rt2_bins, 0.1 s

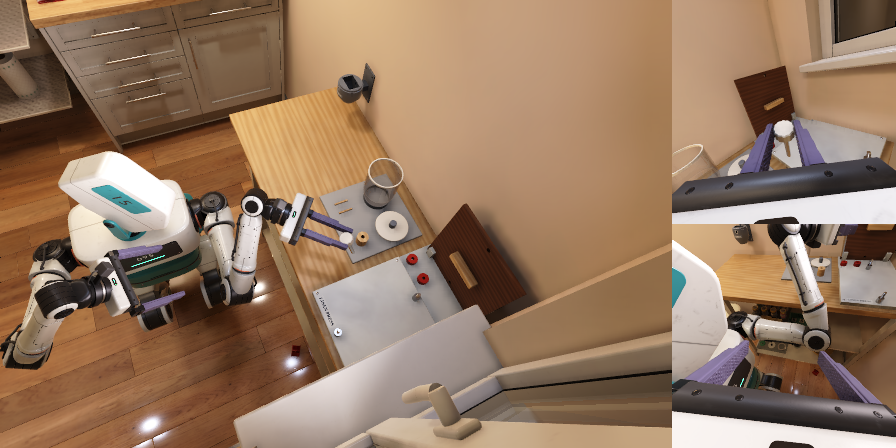R 289 77 1021, -22 70 -68, 98 14 -17, 128. L 394 537 1078, 63 75 -19, 75 -66 -8, 36. Base. Camera 732 253 2012, -37 27 -89, 40 91 10

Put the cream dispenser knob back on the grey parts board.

0 128 128 128 128 128 128 0 118 146 120 115 134 127 203 128 128 128
